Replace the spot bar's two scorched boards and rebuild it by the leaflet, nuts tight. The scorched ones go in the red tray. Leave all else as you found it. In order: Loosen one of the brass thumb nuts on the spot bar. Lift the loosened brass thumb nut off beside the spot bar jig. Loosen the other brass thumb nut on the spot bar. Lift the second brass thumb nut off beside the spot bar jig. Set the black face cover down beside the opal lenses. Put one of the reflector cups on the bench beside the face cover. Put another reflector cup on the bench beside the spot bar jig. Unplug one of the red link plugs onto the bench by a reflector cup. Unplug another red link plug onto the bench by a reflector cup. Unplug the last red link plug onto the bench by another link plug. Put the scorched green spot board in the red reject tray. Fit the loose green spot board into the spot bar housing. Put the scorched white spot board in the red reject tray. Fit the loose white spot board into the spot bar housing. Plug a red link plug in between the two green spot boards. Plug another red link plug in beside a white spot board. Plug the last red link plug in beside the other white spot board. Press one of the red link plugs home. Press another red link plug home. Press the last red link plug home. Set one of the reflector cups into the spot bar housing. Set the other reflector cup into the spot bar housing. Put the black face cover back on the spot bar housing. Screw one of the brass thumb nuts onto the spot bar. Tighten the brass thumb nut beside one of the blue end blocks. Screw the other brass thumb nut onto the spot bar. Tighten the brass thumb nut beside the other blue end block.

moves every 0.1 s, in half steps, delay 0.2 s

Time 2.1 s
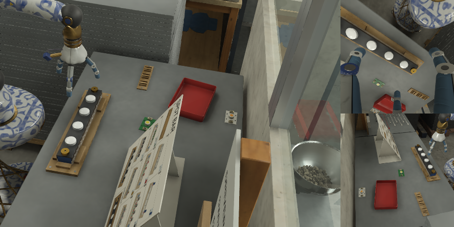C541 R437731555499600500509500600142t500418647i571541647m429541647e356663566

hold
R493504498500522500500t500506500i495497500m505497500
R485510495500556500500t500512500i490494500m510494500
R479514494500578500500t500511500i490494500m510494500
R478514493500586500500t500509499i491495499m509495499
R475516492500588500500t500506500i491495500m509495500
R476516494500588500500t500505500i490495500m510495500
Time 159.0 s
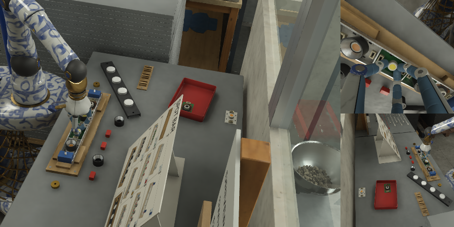C541 R442768532500600500510500600016t500469647i508504646m493504646e386667577

Rt500502500m498501500
Rt500503500i502501500m498501500
Rt500502500i502501500
Rt500502500i503501500
Rt500501500i501501500
hold
Rt500500501i500500501
Rt500499500
R496498501
R493496501t500499499
R493494501
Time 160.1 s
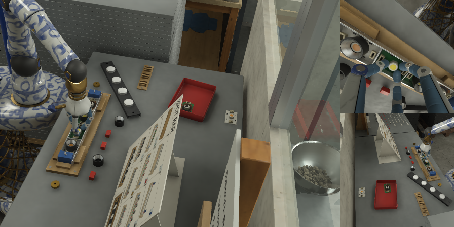C541 R442768532500600500510500600020t500471647i512506646m490506646e386667577

R494494500i502501500
R497490500t500500501i503501500
R497486500
R498480501
R500476500i499500501m499501501
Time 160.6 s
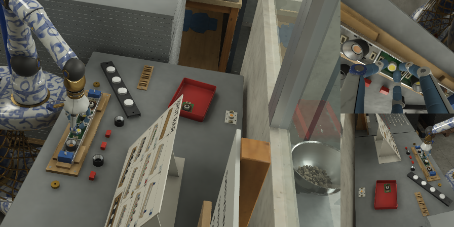C541 R440767532500600500510500600021t500470646i512506646m490506646e386666579

R501474504
R502474509i498500500
R505478525
R508486540500502500500
R513492558
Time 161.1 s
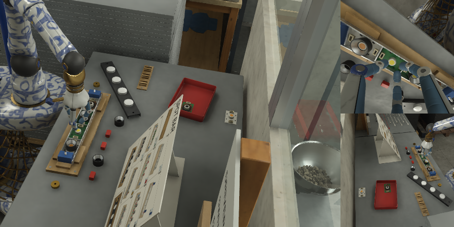C541 R440761533500600500510500600022t500470647i513507647m489506646e386665584

R514496572502502499500
R518496585502504499500
R519498592
R518502588501504502500
R515504579e501506557
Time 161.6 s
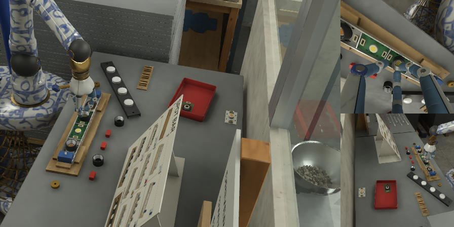C541 R443758547500600500511500599022t500470647i512507647m489506647e387664599

R512506563
R509508550502502499500
R505514530
R503520516
R502514506
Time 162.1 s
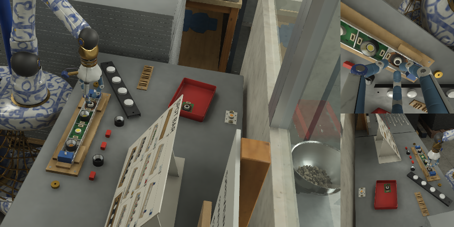C541 R447759568500600499514501599022t500470647i512507647m489506647e386665614

hold
hold
hold
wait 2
R500504497
R499508496
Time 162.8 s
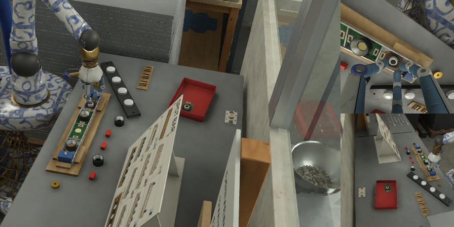C541 R448762572500600500515500599022t500470647i512507647m489506647e386665613

R499508496
R499508498
R500508500
R501508502
R500510500
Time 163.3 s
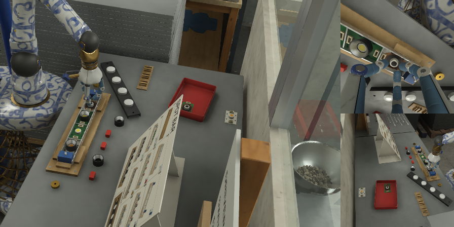C541 R447764571500600500515500599022t500470647i512507647m489506647e387665611

R500510500
R500508500
R500508500
R500510500
R500510500
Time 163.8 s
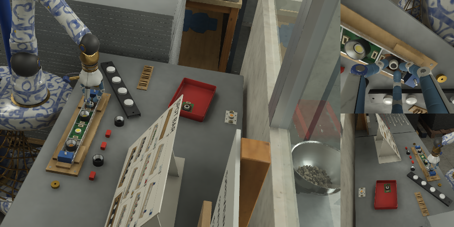C541 R448766571500600500515500599022t500470647i512507647m489506647e387664609

R500508500
R500508500t500499499
R500500500t500498499m499501500
Ri501501501m498501501
Rm498502501
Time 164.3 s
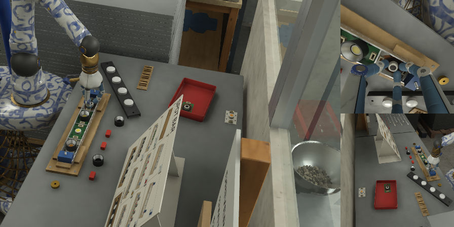C541 R448768571500600500515500599021t500471646i511506646m489506646e387664607

Rt500498501m498501501
Rt500499502
Rt500501502i502501501
Rt500502501i497498500m504498500
Rt500506500i496497500m505497500
Rt500502500i495497500
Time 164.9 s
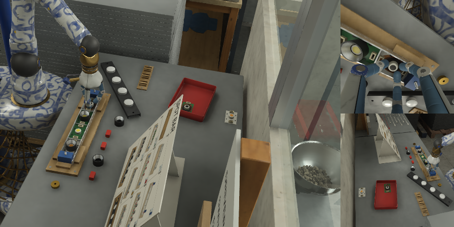C541 R448768571500600500515500599022t500471647i512507647m488507647e387664607

Ri495497500m505497500
Rt500504498i497498498m503498498
Rt500509497i494497496m506496496
Rt500512496i491495493m510494493
Rt500495500i503501501m498501500
R500500500t500495500i505501502
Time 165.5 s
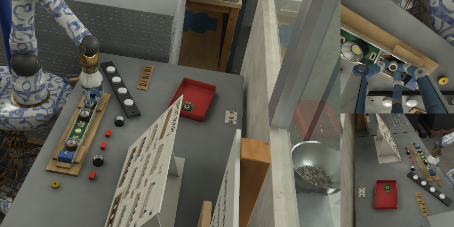C541 R448768571500600500515500599015t500472647i508505647m492505647e387664607

Ri506501502m497500500
Rt500494500m496501500
Rt500493501m498501501
hold
hold
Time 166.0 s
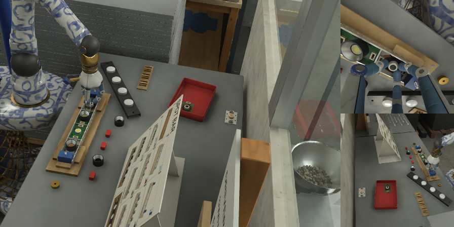C541 R448768571500600500515500599020t500470646i510505647m490505647e387664607

hold
Rt500499501i497501500
Rt500499502i496501500m500501500
Rt500500502i496502500
Ri497502500m501501500
Rt500497501
Rt500506499i497496499m505497499
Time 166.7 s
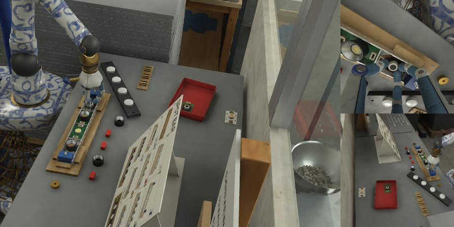C541 R448768571500600500515500599019t500471648i508507647m489507647e387664607

R500504500t500508499i496495499m505496499
R500506500t500503499i499497500m505496500
R500506500t500504499i499497499m502498499
Rt500507497i495495496m506496496
Rt500512496i490493494m509495494
Ri490492494
hold
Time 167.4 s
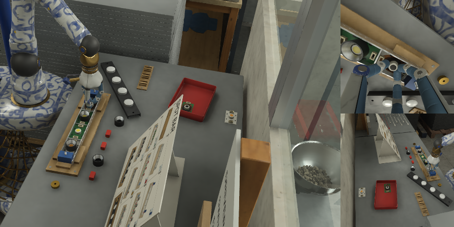C541 R448768571500600500515500599014t500473647i506506647m493505647e387664607

Rm509494494
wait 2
R500502500
R500500500
R500494500
R500486500
R500474500
R500464500
R504456502
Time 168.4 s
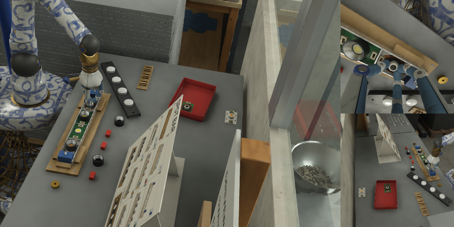C541 R448767571500600500514500599013t500473647i505506647m493504647e387664608

R514452504
R531458508500502500500
R549468514499502496500e508498482
R569482519499502493500e514496451
R587492525499502493500
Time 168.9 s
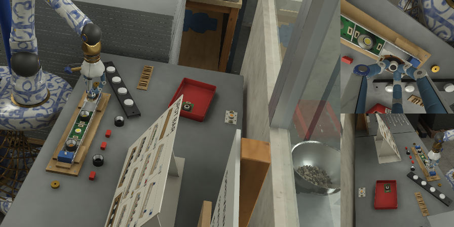C541 R450756572500600500515500599013t500473647i505505647m493504647e386665613

R599498526499502490500
R606502528500502487500
R607504532500502487500
R607508532498502489500
R607508532498502489500
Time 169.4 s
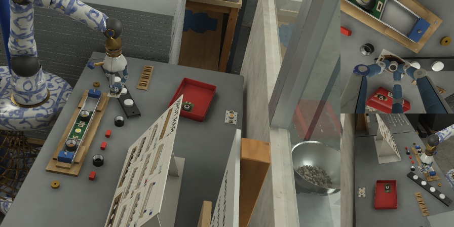C541 R471753578506600498517501599013t500473647i505505647m493504647e392666584

R605508531498502489500i491492493m509495494
R604506529498502489500
R605506531498502489500
R604506529498502489500
R605506531497502487500
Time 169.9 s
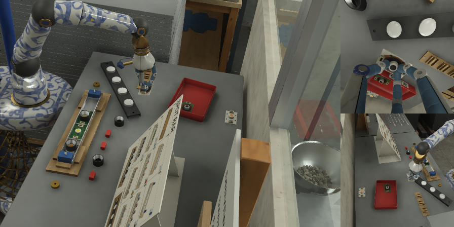C541 R503755587516599496519500598013t500473647i505505646m493504646e415676572

R605506531497502487500
R603506530497502487500
R599506529498500489500
R593508528498500489500
R578510523498500491500
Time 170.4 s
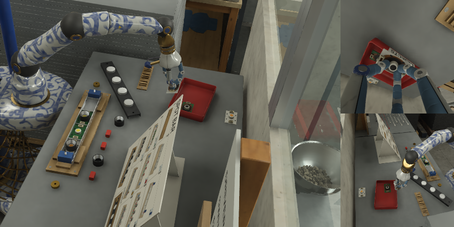C541 R531756595525597494521500598013t500473647i505505646m493504646e437690577

R560512517498502491500i491492494m509496495
R539516511
R521518506
R510514502
hold
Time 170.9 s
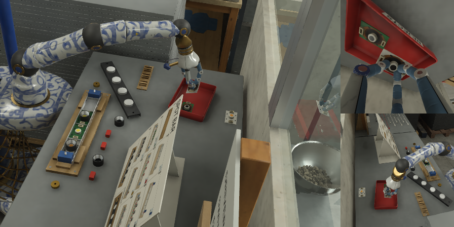C541 R550759601530595493523500597013t500473647i505506646m493505646e451705587

R500498500500500497500
hold
hold
R496514501
R491526502e497498484
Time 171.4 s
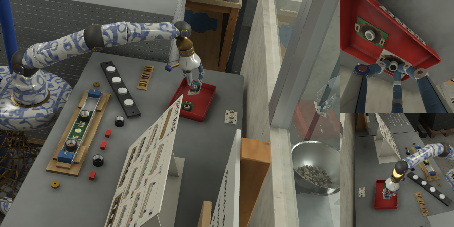C541 R551761601532594493522499597013t500473647i505506646m493505646e452705587

R493534501
R497538500
R499534498
R499522498
R500510500
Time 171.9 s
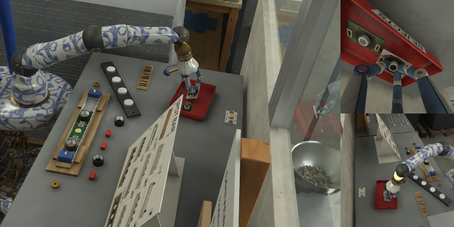C541 R550767601532594493523499597013t500473647i505506646m493505646e451705585

hold
hold
R501502502t500505498i496495497m504498498
Rt500499500i499500500m501500500
R500502503i501500500m499500500
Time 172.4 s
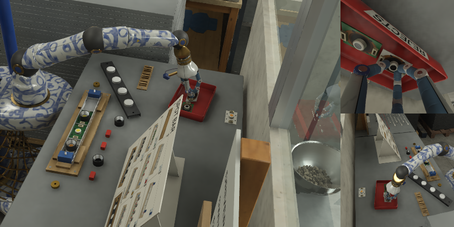C541 R550771601532594493522500597013t500473647i505506646m493505646e451706584

R501500504t500499500i501501500m498501500
Rt500498500i502501500
R500494503t500498500i502501500m498502500
R498480501t500492499i512505499m489506499
R500466500t500489499i520510500m482510500
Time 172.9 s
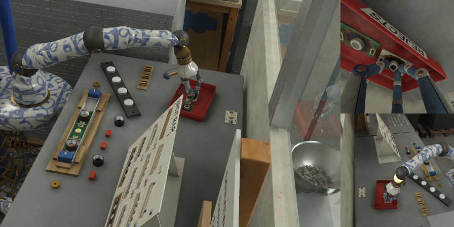C541 R550771602532594493522499597017t500471648i507507647m491506647e452706585

R505454496t500485499i523511500m479511500
R509448492502506499500t500484499i521511500m480511500
R518454484511534488500t500483500i518510500m482510500
R527464474523564478500t500484500i517509500m483510500
R534474466530576474500t500490500
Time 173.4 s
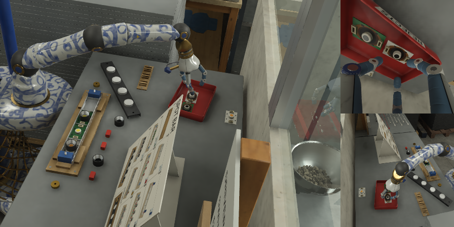C541 R551762601532594493524499597061t500454646i530518647m470518647e452706587

R538482465533580471500t500497500
R540488463538578470500t500502500
R538492462542576469500t500504500e496498483
R540496460544572468500t500504500
R541498462546572468500t500504500
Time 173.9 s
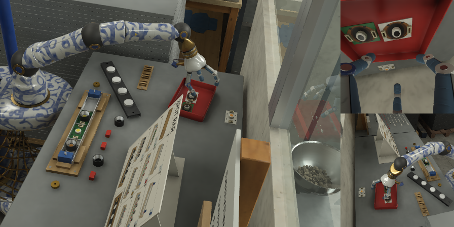C541 R561755593548587491574465557096t500440647i547527647m454527647e450703586

R540498463549570468500
R541498462552568468500
R541498462555564469500
R540500463556562467500
R540504463561560466500
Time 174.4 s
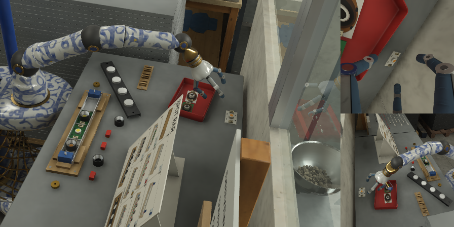C541 R572754582565575489573434480093t500445647i547527647m453527647e451705584

R538510465561556466500
R534518468556550470500
R526524478547540475500
R515532487528522484500
R505534496
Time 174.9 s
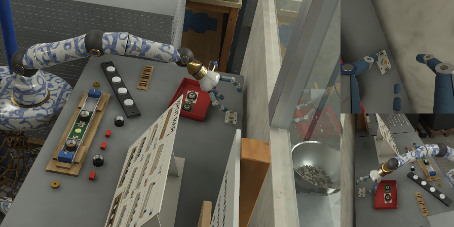C541 R583756573578561487526450418093t500445647i547527647m453527647e453710584

R500522500
R500508500500500500500
hold
hold
Ri492495500
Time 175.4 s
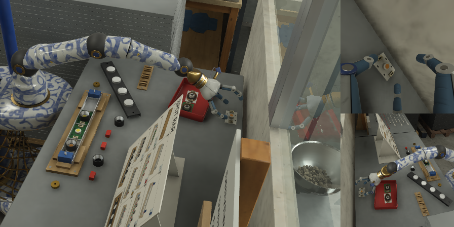C541 R585762571581557487514459410093t500445647i547527647m453527647e455712584

Ri494497501
hold
Ri496498501
Ri495497501
Ri495497501
Ri495497500
